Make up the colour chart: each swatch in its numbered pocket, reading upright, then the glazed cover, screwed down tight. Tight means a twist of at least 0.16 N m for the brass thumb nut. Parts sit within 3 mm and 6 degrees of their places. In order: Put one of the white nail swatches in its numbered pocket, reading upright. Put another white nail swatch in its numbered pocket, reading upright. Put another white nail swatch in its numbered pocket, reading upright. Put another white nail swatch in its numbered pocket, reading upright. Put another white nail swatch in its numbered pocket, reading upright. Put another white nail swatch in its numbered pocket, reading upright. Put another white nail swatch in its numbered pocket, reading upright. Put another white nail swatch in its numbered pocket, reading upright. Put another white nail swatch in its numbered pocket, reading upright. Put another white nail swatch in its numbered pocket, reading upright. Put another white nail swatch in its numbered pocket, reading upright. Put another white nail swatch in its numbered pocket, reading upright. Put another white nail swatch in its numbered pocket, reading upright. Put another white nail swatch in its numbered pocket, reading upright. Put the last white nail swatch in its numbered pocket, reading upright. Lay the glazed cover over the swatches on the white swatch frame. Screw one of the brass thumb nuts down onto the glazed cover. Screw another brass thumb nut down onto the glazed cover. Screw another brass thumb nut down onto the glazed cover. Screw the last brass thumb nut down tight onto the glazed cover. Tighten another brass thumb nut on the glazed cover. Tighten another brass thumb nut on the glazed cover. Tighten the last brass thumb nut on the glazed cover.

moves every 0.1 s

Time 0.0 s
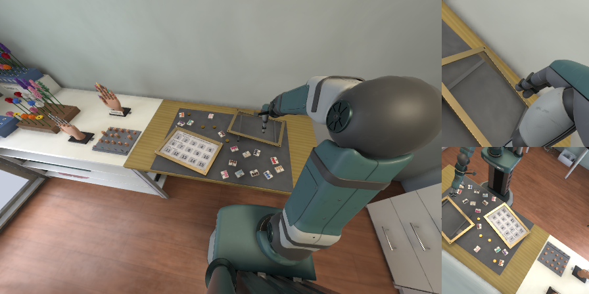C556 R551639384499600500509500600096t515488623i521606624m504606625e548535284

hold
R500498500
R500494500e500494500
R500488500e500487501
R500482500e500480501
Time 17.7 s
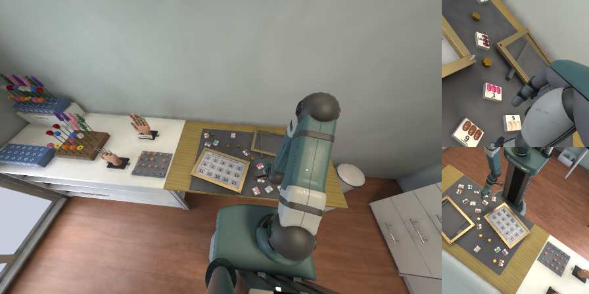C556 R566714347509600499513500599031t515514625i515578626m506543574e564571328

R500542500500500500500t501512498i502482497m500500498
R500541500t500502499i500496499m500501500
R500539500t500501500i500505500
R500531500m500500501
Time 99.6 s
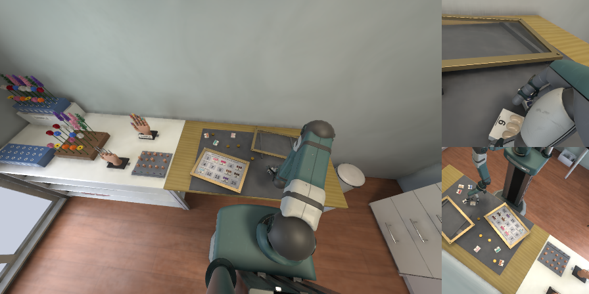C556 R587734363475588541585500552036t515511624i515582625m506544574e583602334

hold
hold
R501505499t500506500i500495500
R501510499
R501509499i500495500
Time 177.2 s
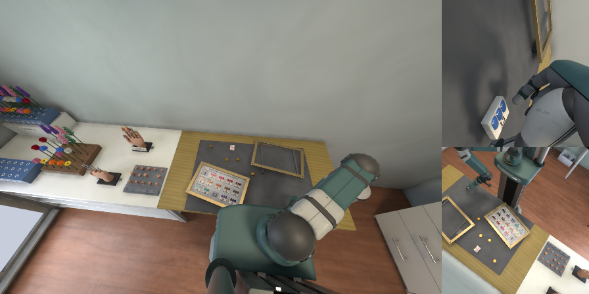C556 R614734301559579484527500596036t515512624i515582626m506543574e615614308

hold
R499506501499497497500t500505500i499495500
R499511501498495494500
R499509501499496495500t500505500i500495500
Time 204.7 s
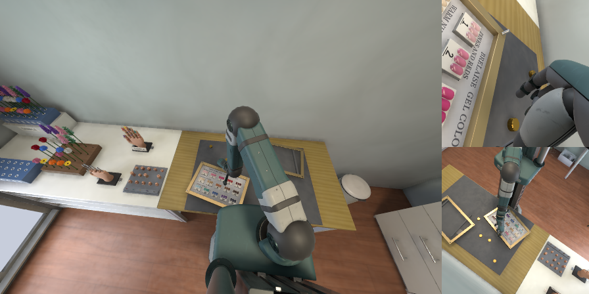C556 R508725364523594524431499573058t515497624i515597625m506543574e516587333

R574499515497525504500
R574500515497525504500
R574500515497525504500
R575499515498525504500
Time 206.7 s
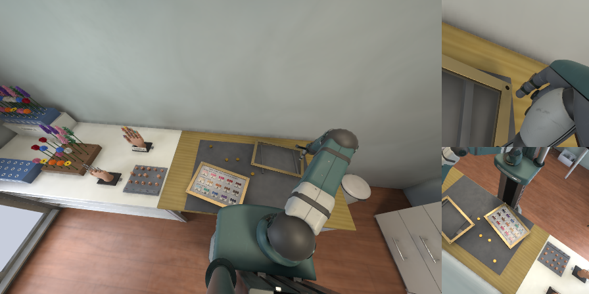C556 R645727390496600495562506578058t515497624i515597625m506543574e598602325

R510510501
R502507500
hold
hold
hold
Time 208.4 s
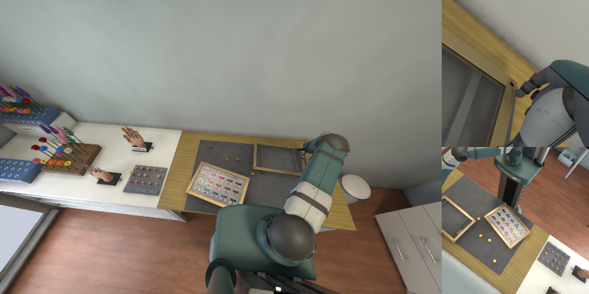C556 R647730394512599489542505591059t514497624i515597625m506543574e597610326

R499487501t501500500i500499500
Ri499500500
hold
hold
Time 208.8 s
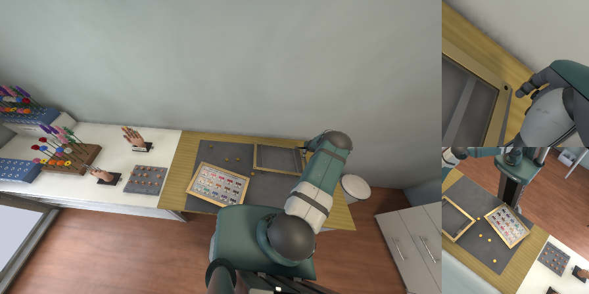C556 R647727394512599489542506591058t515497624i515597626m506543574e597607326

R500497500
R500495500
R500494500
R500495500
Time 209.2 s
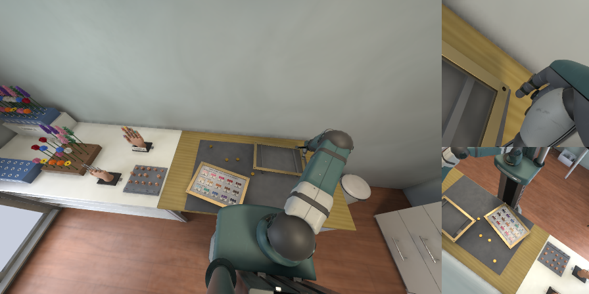C556 R647725394512599489542506591058t515497624i515597626m506543574e597605326

R500496500
hold
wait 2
Rm500500501
Rt500498500i502503500m499501512
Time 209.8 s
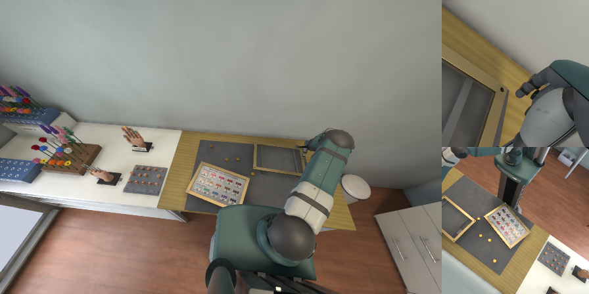C556 R647724394512599489542506591058t515497624i515597626m506543574e597605326

Rt500495500i504506500m498509532
Rt500492499i505508499m498538547
Rt501493499i504505499m498560538
Rm500553519
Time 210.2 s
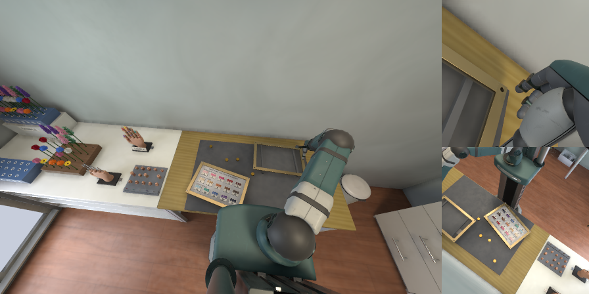C556 R647725394512599489542506591085t515490624i520604625m504575623e597605326

Rm501529503
Rt500499500m500511499
hold
R499498499t500516501i500489501m500490499
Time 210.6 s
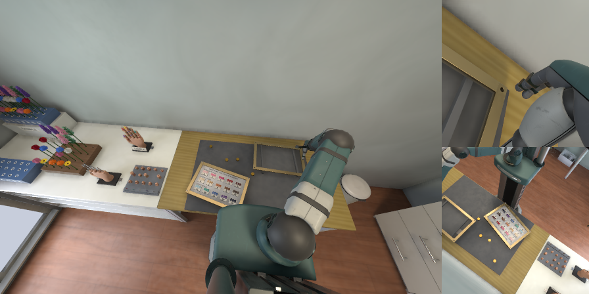C556 R647725394512599489542506591096t515487623i521605624m504606626e597605326

R499495499500501501500t500513501i500488501
R495493497502507505500t500512501i500487500m500489500
R489495493504516510500t500507500i500489499m500488500
R482497487506526517500t500503499i500488500m500488500
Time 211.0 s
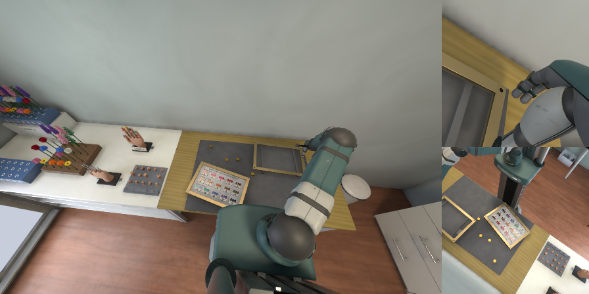C556 R644723393504599490550506586073t515503626i521590625m504592625e596601325

R475497482507536523500t500502498i500487500m500488500
R471497479507543526500t500509499i500487500m500488500
R470498478507546526500t500511500i500488500m500488500
R471498478506547525500t500512500i500495500m500488500
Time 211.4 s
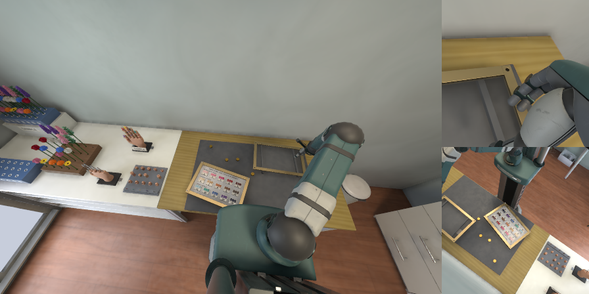C556 R632721386469595508585523548050t515510624i521574625m504576625e595593324

R471498479504547523500t500511500i500496500m500495500
R471498479503548522500t500511500i500497500m500496500
R472498478502548521500t500502500
R472498478501548519500t501512497i500489497m500493498
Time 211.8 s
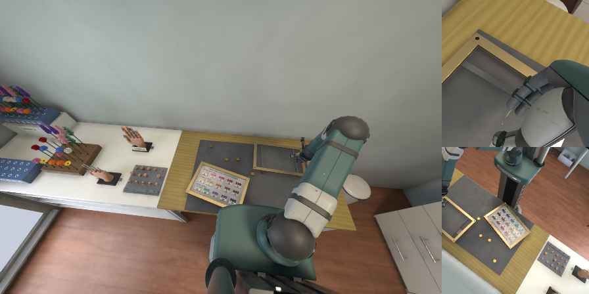C556 R620720378457582539586550489033t515522624i521569625m504569625e592586323

R472499478499548517500t500504500i500498500m500499500
R473499478498548516500t501517496i500491498m500495498
R473499478497548514500t499498501i500505502m500502501
R473500477495547512500m500502501
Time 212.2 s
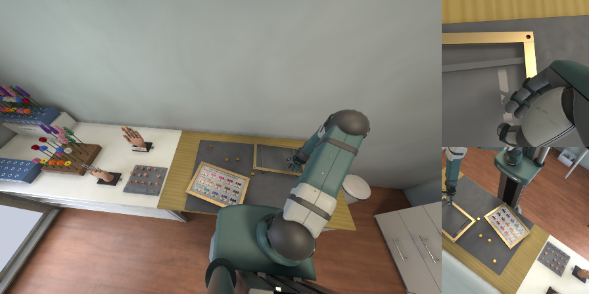C556 R609719369475575562548565441016t516533622i521562624m504565624e587580324

R473500477494547511500
R475504479493542508500
R479510483494534506500
R486514489495524503500
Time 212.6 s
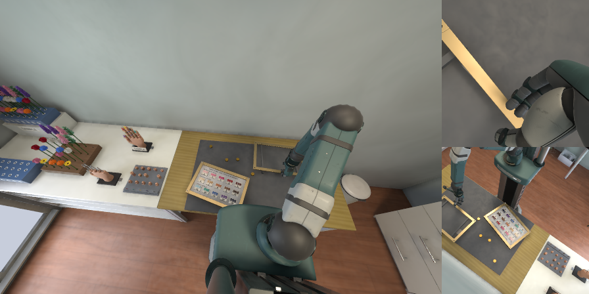C556 R601721360503578562498562422028t515525624i521568626m504568625e582579326

R493515495497513502500
R498512498
hold
hold
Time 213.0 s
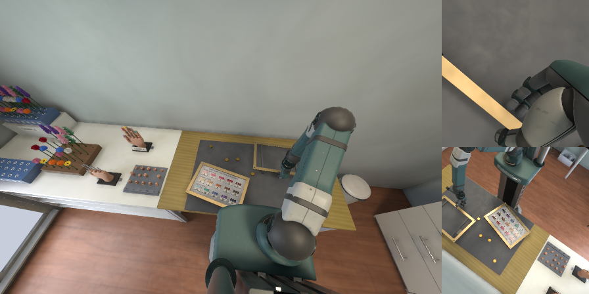C556 R599726359509580559488560421028t515525624i521568626m504568625e582582328

hold
R500511500
R500521500
R501521500
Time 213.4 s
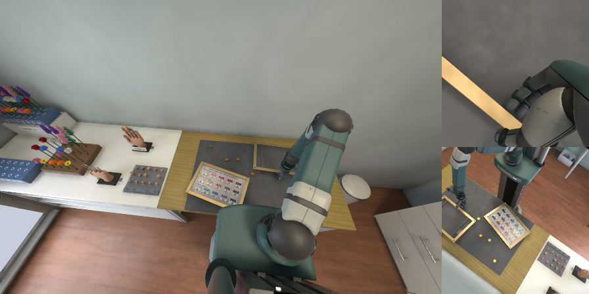C556 R599730359509580559488560421028t515525624i521568626m504568625e583586329

R501514502
R501508503
R500504505
R500502505
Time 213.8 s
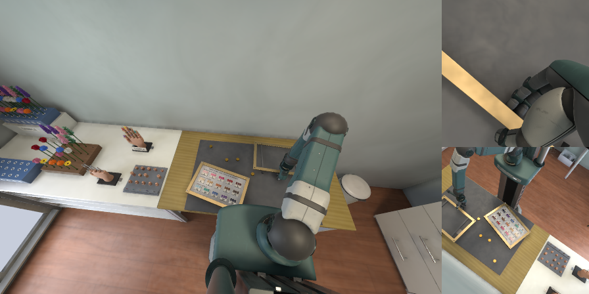C556 R599734360509580559488560421028t515525624i521568626m504568625e583590331

R501500505
hold
hold
hold
Rt500505501i500498500m500495500
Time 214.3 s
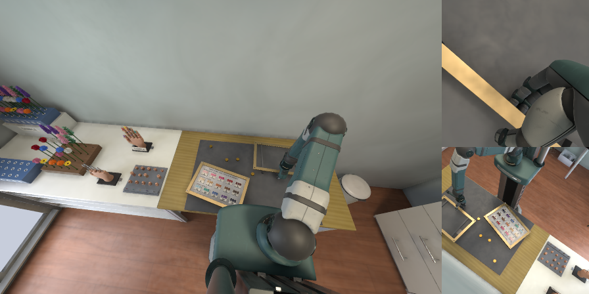C556 R599734361509580559488560421028t515525624i521569626m504568625e583591331

hold
Rt500505500m500494500
Rt500507499m500501499
Rt500506499
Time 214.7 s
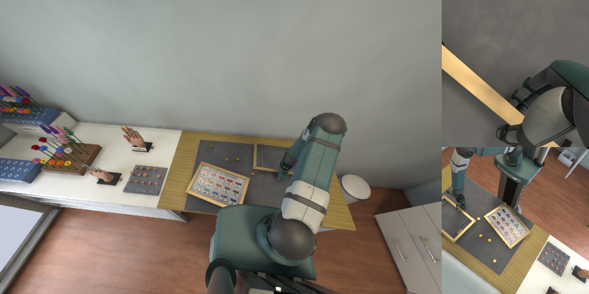C556 R599734361509580559488560421020t515531625i521567626m504565626e583591331

hold
Rt500503500
R500500500t500503500
Rt500503500
Rt501504498i500493498m500498499
Rt501511496i500489497m500496499
Rt502516494i500486496m500494498
R500499499
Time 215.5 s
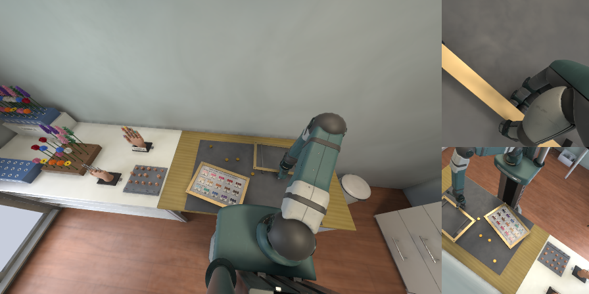C556 R599734361509580559488560421013t515537624i521565625m504565625e583591331

R499497497
R499493497500500500500
R500489499
R500483502
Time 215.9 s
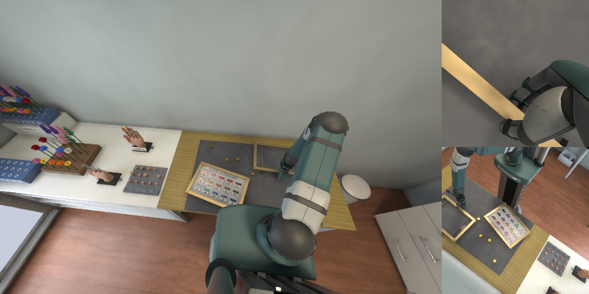C556 R599732361509580560488560421011t515538623i522564625m504564624e583588330

R500477504
R501472506
R502468509
R502465512i499490497m500496499
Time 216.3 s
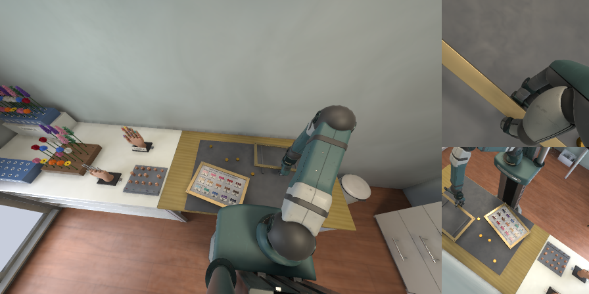C556 R600721363509580560488560421007t516541623i521562624m504564624e581579327

R503464515
R503464519
R504465522t501511496
R504467524m500497499
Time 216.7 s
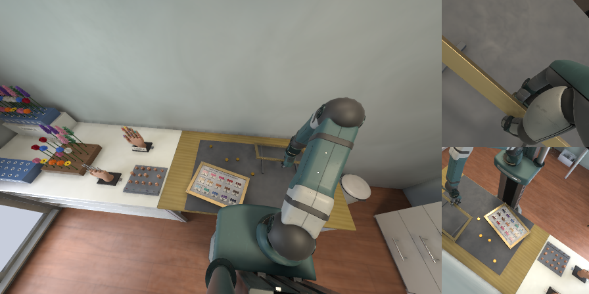C556 R601707370509580559488560421004t516543622i521561624m504562624e577571323

R505470525i500491497
R504474525m501496499
R504477524t500507497
R503480519
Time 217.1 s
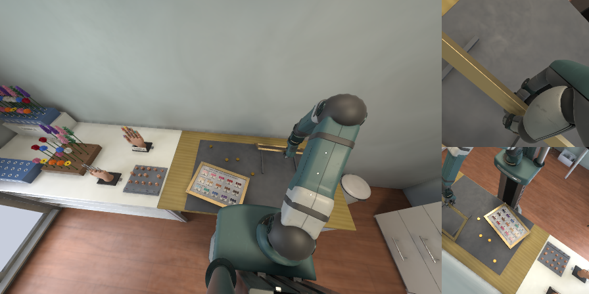C556 R602696381509580559488560421000t516546621i521559624m505560623e575567322

R502482510
R501480502i499492498
R500477499
R500476499
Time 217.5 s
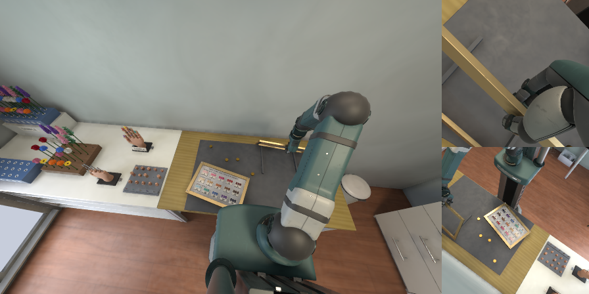C556 R603688383509580559488560421001t515544622i521559624m505560623e573564320

R500475500t501510496i500491497
R500476500
R500479500
R500483500
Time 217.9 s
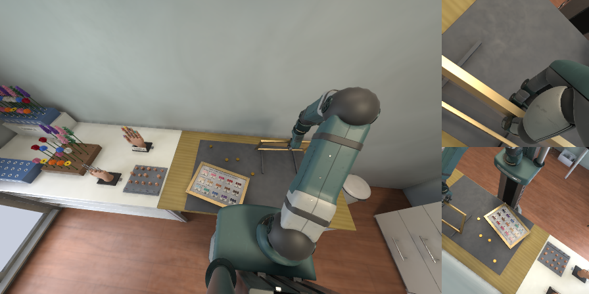C556 R603678383509580559488560421002t515542623i521558624m505561624e571559316

R500488500
R500493499
R500497499
hold
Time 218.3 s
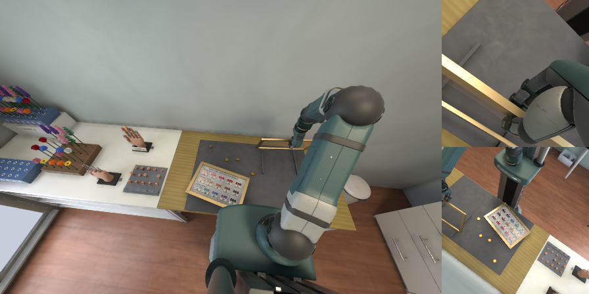C556 R603675383509580559488560421002t515542623i521558624m505561624e571557315

hold
R500490500
R499483500
R493482499501496500500
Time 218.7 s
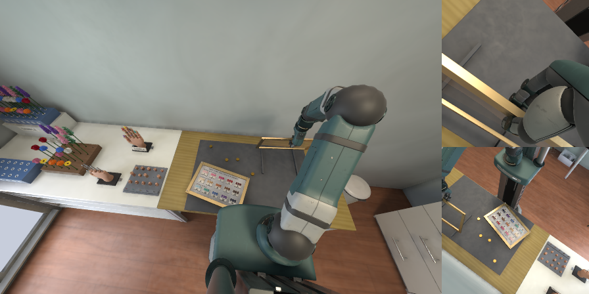C556 R602672383509580559488560421002t515542623i521558624m505561624e570556313

R484488497501491500500
R472494495500485500500
R463498492500480500500
R458499490500476500500t502513495i499493498m499497499
